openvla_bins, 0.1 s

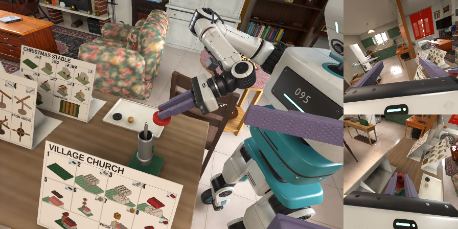R -29 -9 578, -87 38 30, -4 -68 73, 24. L 83 35 156, -96 -23 16, 26 -47 85, 128. Base. Camera 727, 13 -73 -67

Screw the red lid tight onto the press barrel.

118 129 128 128 128 128 0 128 128 128 128 128 128 255 128 128 128
